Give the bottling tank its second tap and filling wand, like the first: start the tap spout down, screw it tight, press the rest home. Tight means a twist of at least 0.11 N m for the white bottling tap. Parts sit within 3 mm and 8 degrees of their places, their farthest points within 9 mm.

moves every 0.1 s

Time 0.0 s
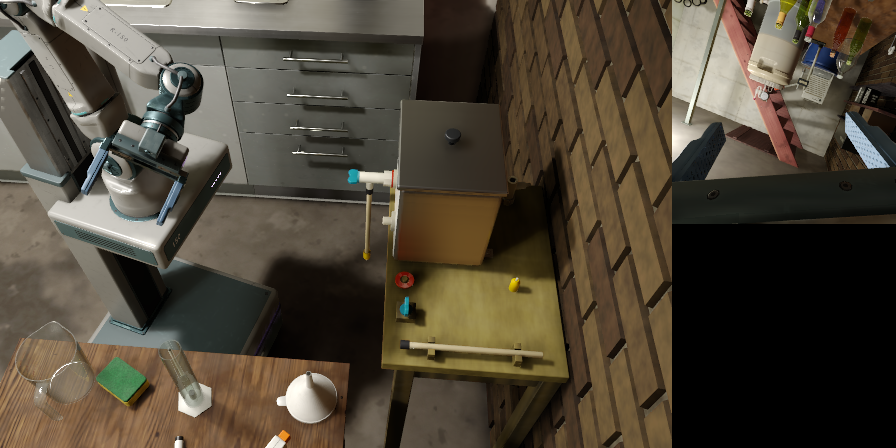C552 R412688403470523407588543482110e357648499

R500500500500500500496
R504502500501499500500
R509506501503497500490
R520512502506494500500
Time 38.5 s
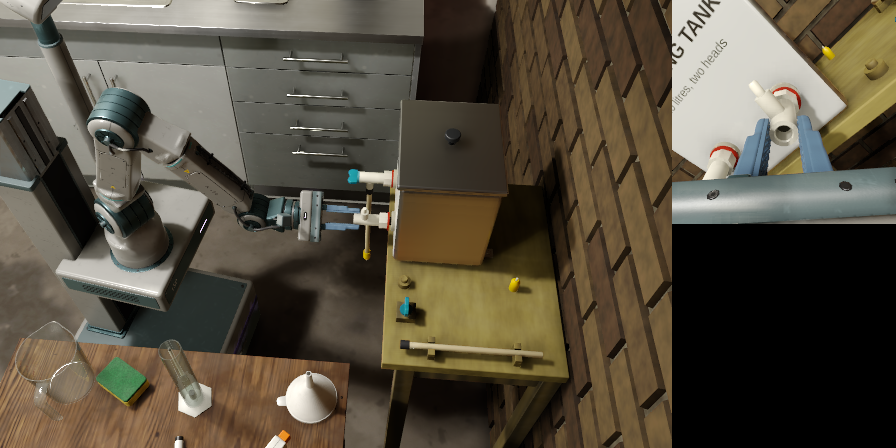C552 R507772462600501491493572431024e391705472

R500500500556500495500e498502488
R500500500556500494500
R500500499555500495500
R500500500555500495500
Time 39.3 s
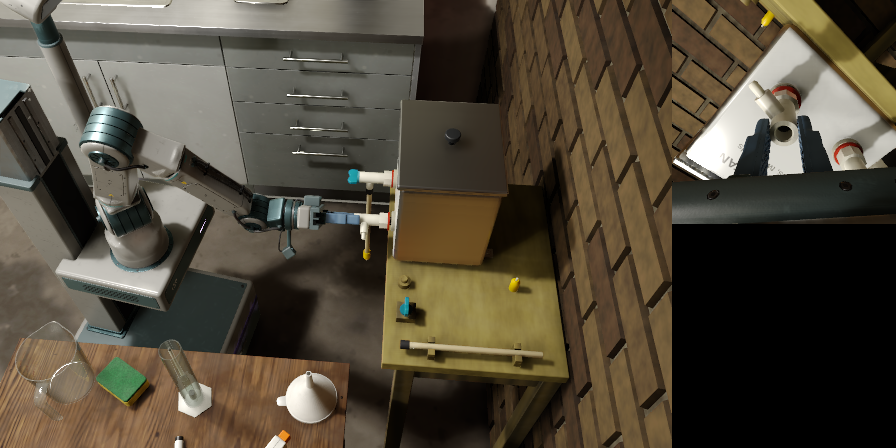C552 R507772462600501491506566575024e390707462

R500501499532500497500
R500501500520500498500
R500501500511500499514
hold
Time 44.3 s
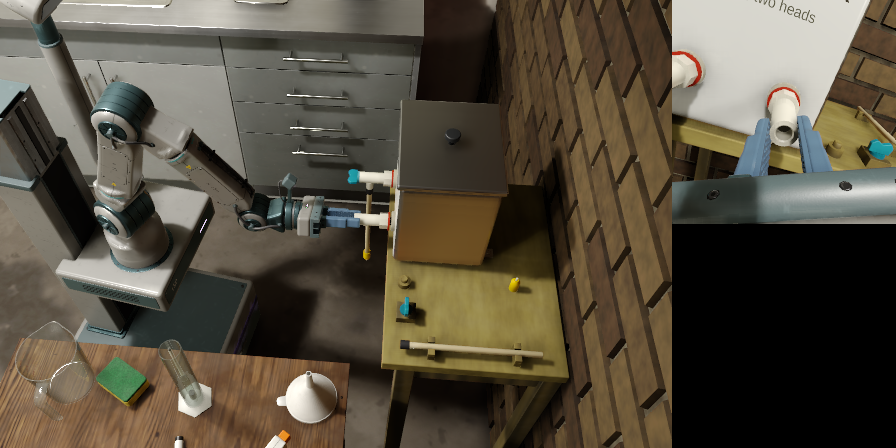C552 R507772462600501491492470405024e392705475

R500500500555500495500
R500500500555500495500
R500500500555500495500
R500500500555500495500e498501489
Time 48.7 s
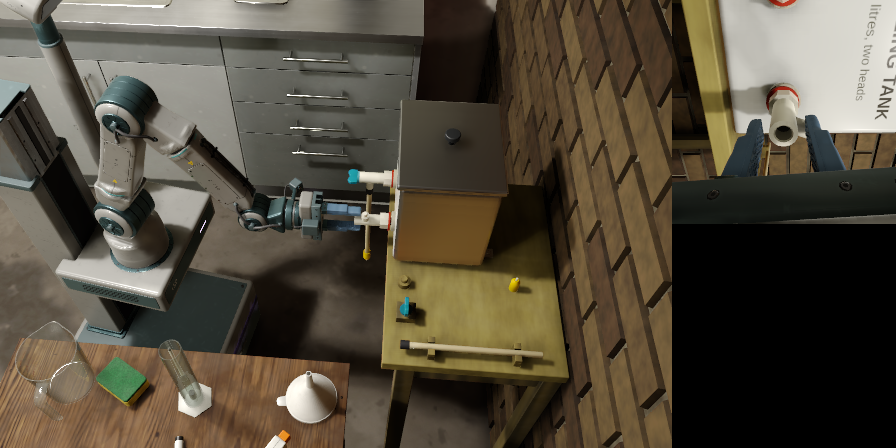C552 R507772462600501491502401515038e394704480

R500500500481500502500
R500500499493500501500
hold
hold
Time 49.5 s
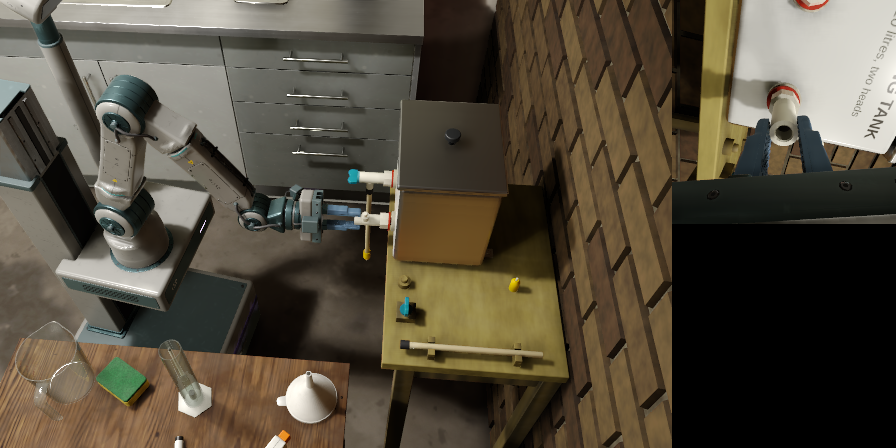C552 R508772462600501491504405531024e394704480

R500500500507500499500
R500500500520500498494
R500500500534500496500
R500500500546500495500e498501492
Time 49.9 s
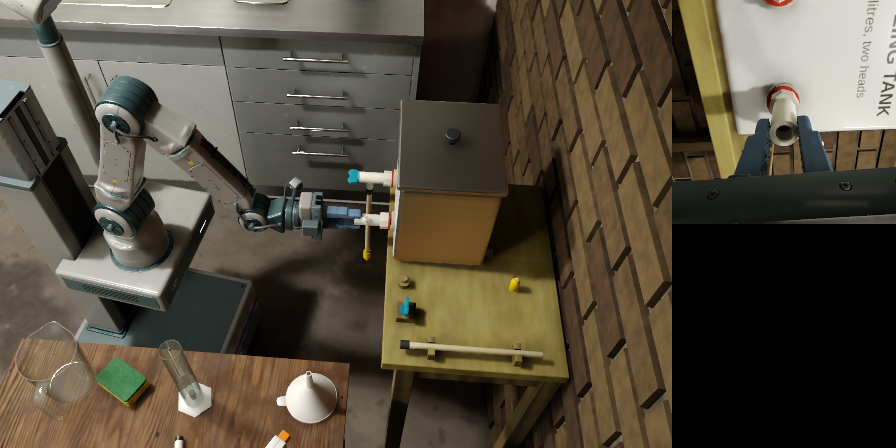C552 R508772462600501491501400504024e394704480

R500500500553500495500
R500500500555500495500
R500500500555500495500
R500500500555500494500
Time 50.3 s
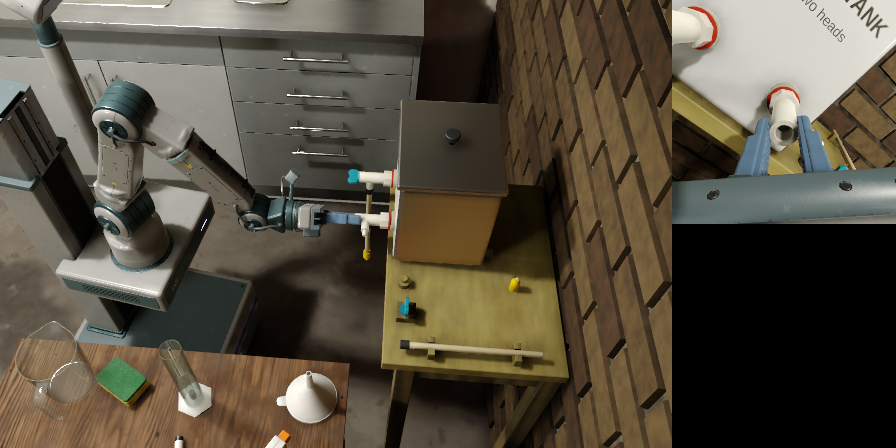C552 R508772462600501491495427432024e393705477

R500500500555500494500
R500500500555500495500
R500500500555500495500
R500500500555500495500
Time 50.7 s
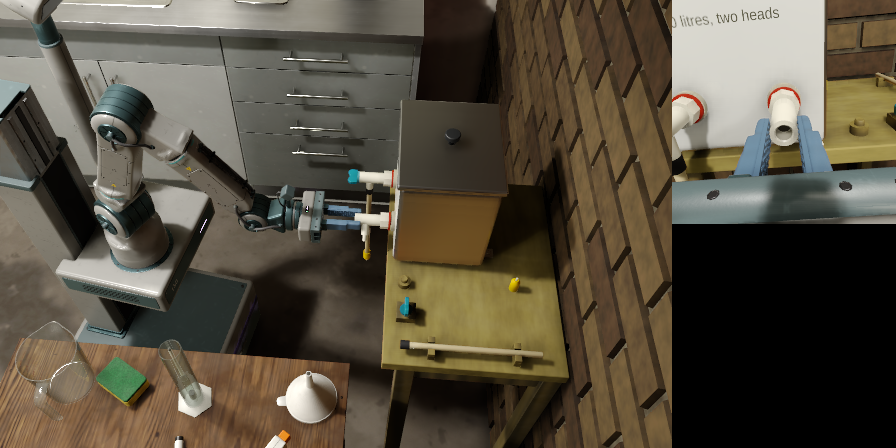C552 R508772462600501491491510401024e392705474

R500500500555500495500
R500500500555500495500
R500500500555500495500e498501490
R500500500555501495500
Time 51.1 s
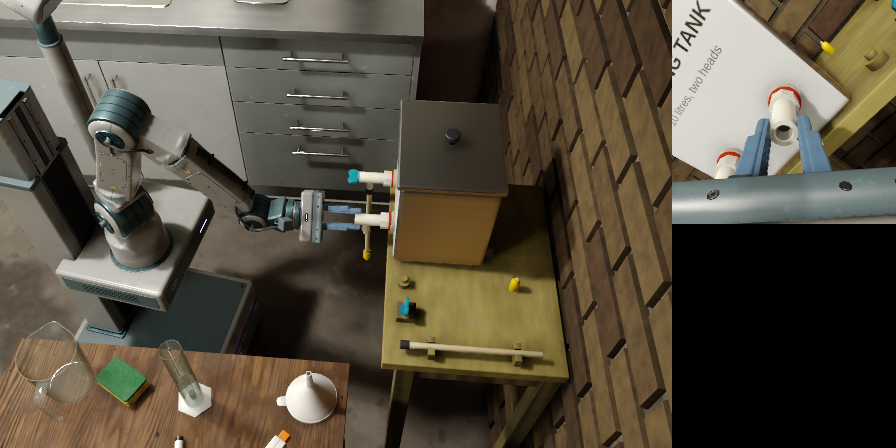C552 R508772462600501491493573432024e392705471

R500500499555500495500
R500500499555500495500
R500500499555501495500
R500501499556501495500
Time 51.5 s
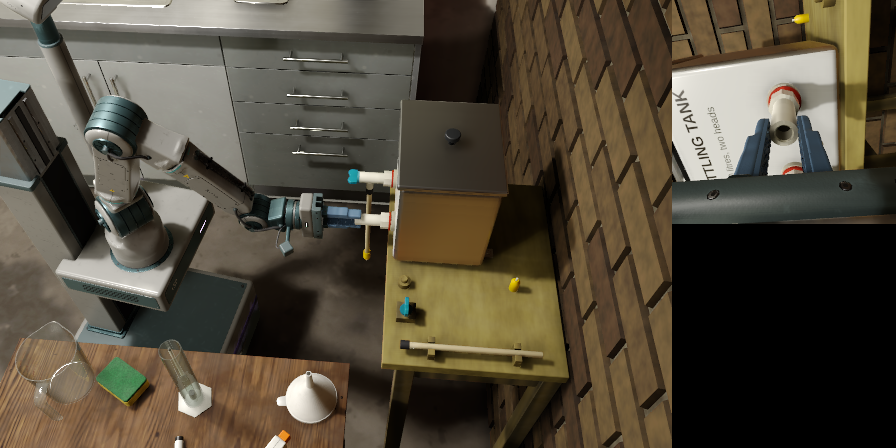C552 R508772462600501491500599516024e391706467

R500501499556500495500
R500501499555500495500e497504482
R500501500549500495500
R500501499538500496500
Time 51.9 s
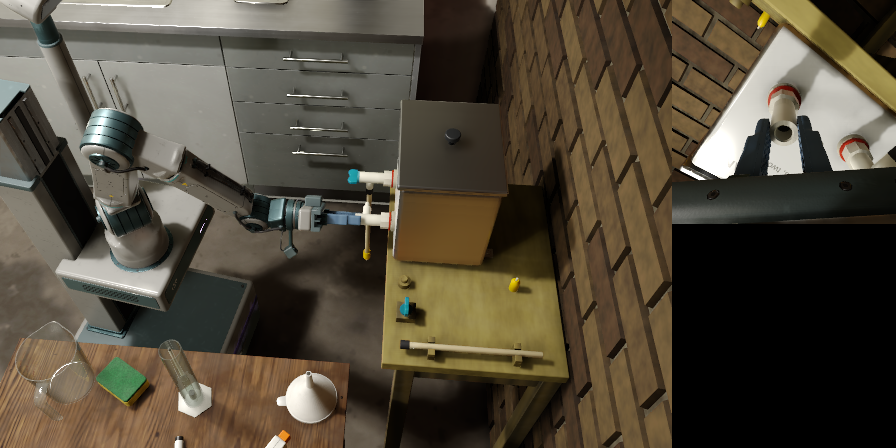C552 R508772462600501491506561579024e390707461

R500501499526500498500
R500501499515501499500
R500501499507501500514
hold
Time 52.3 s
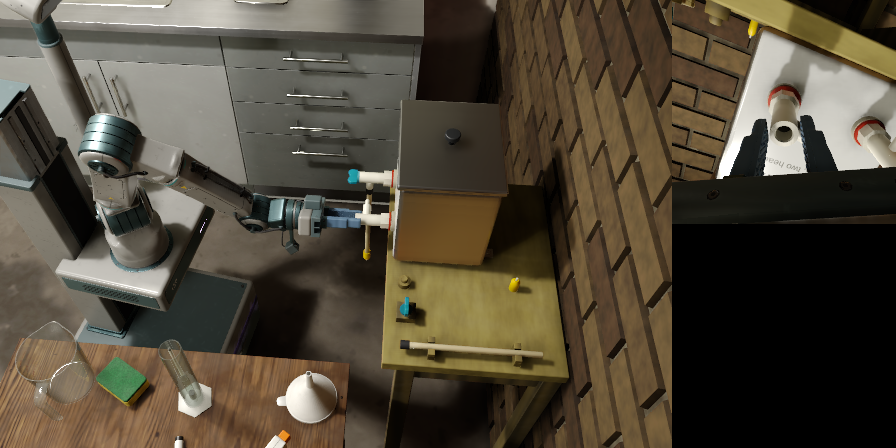C552 R508772462600501491507544589029e389708458

R500500500500500500500
hold
R500500500493500501500
R500500500480500502500
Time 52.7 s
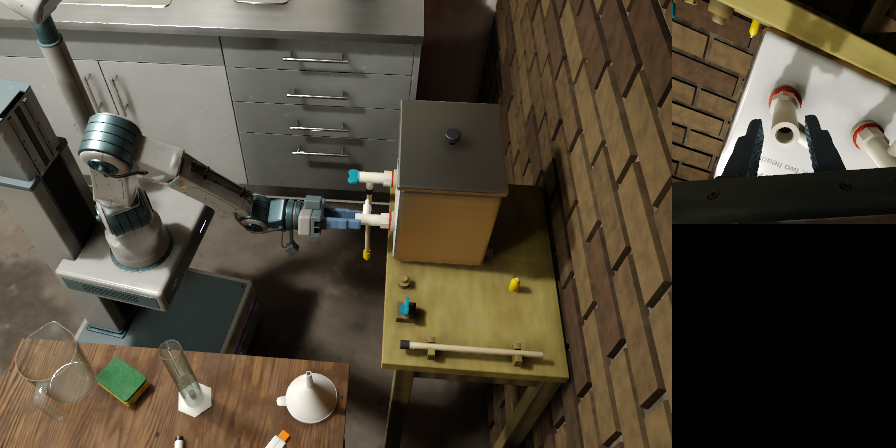C552 R508772462600501491507551586038e389708458

R500500501465500503500
R500500501453500505500
R500500500447500505500
R500499500445500505500
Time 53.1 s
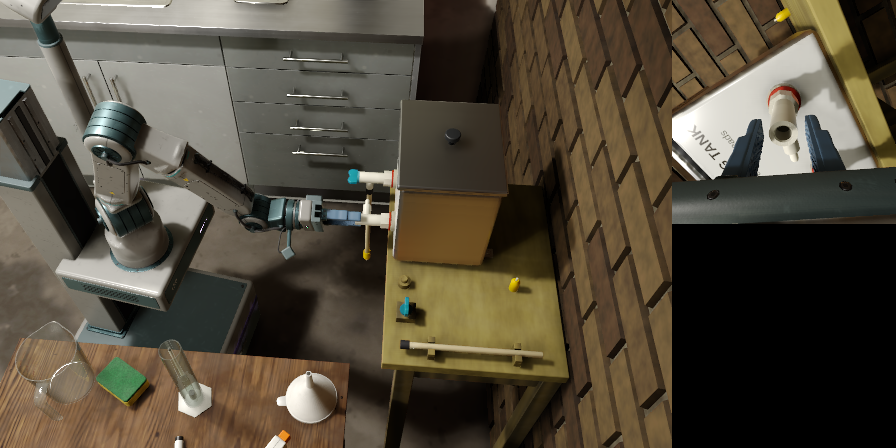C552 R508773462600501491502594534038e391706464

R500500499445500506500
R500499500444500506500
R500500500444500506500
R500500500445500505500
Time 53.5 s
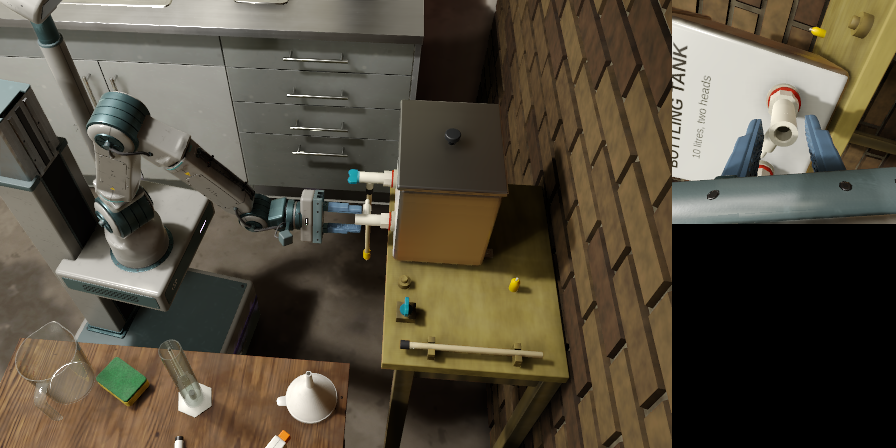C552 R508772462600501491495589454038e392705470

R499500500445500505500
R500500500445500506500
R500500501445500506500
R500500500444500505500
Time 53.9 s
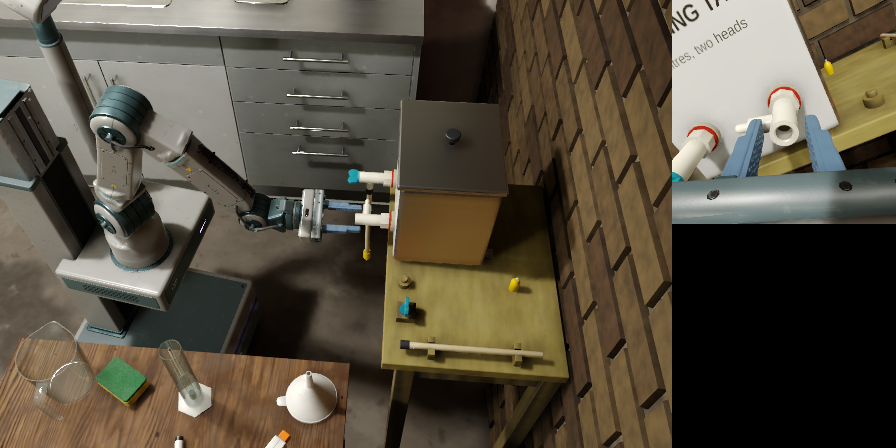C552 R508772462600501491491527404038e392705473

R500500500444500505500
R500499500445500505500
R500499500445500506500
R500500500445500506500
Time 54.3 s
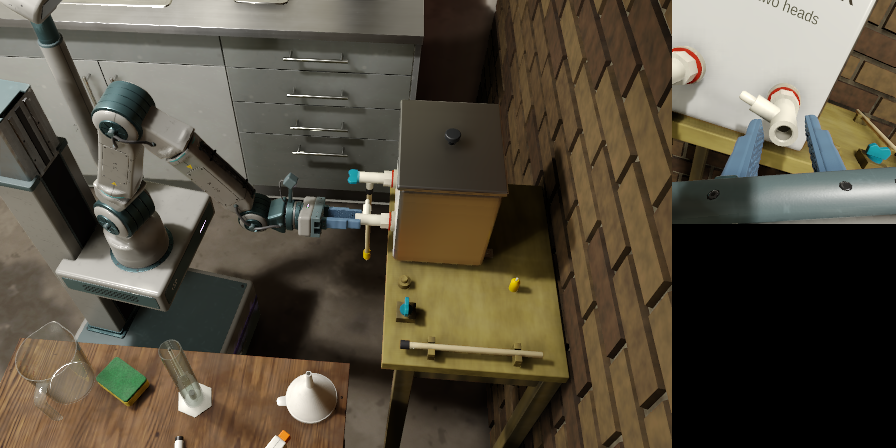C552 R508772462600501491493448415038e393704476

R500500500444500505500
R500501500444500505500
R500501500445500505500
R500500500445500505500
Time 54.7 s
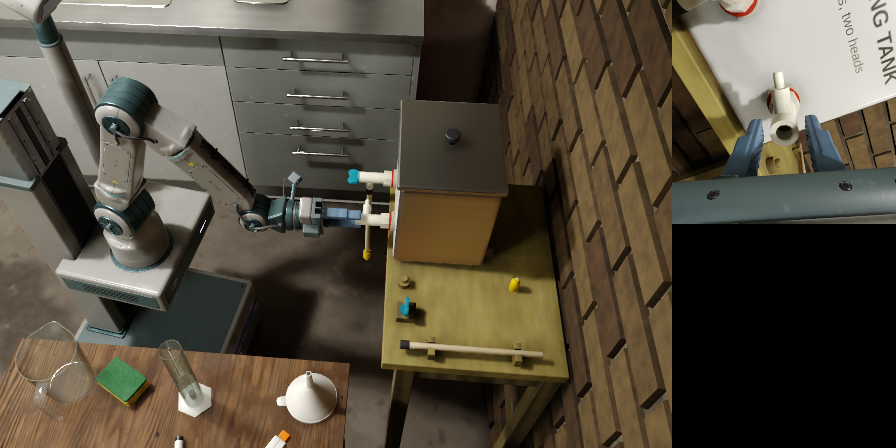C552 R508772462600501491498405470038e394704479

R500500500450500505500
R500500500460500504500
R500500500474500502500
R500500500488501501500
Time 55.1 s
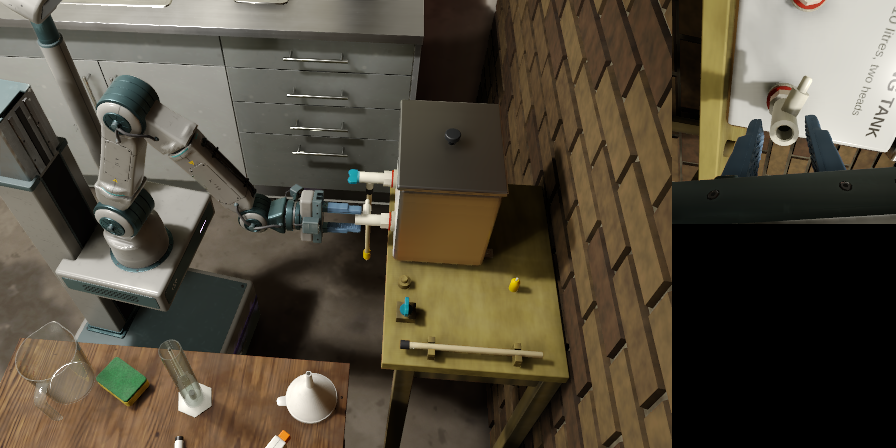C552 R508772462600501491503405530038e394704480

hold
R500499500500500500500
hold
hold
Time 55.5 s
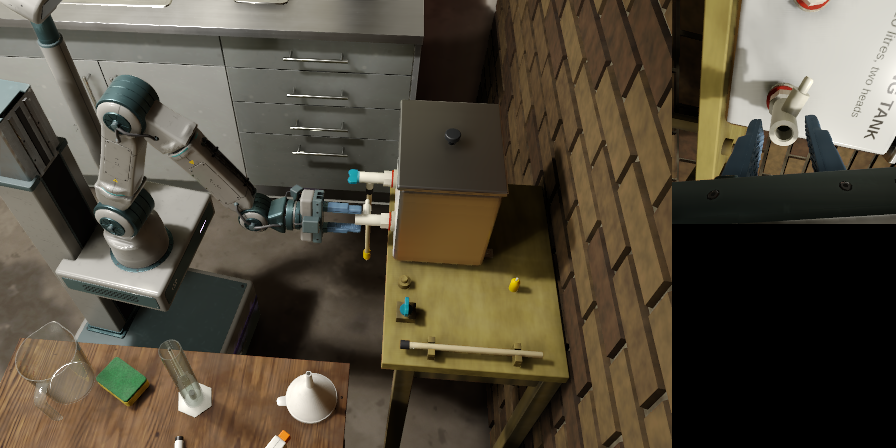C552 R508772462600501491504405531038e394704480

R500500500500500500478
hold
hold
hold
R500500500507500499500
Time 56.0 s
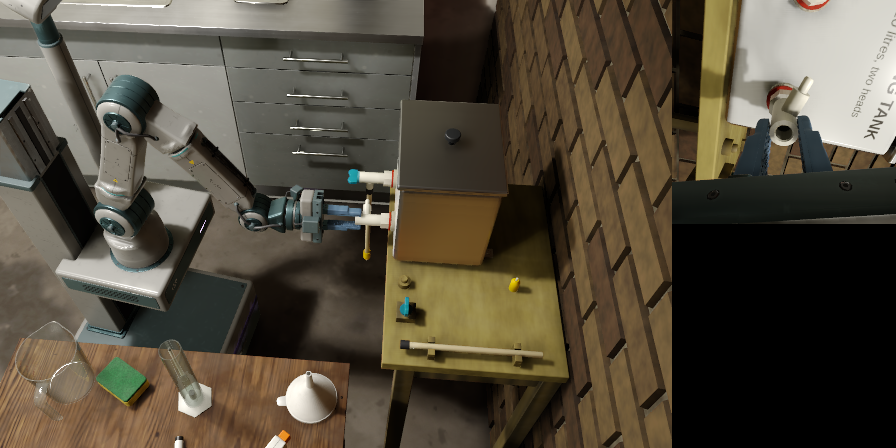C552 R508772462600501491504405531024e394704480

R500500500519500498500
R500500500533500497500
R500500500544500496500e498501493
R500500500550500495500
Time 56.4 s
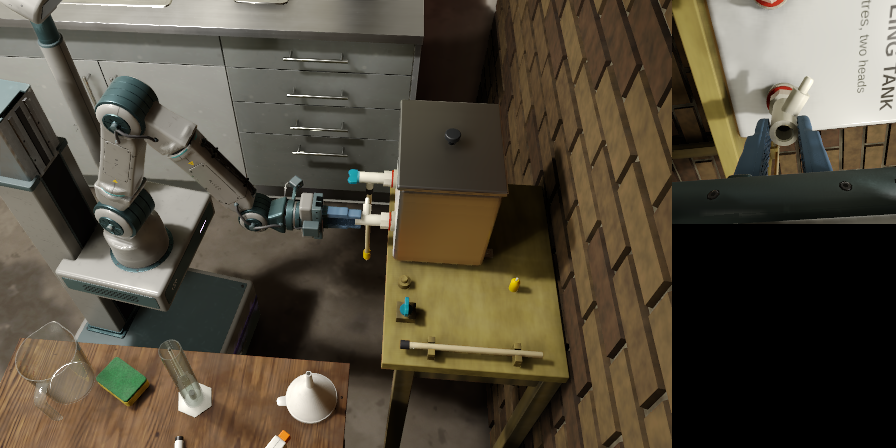C552 R508772462600501491500401488024e394704479

R500500500552500495500
R500500500552500495500
R500500500552500495500
R500500500552500495500
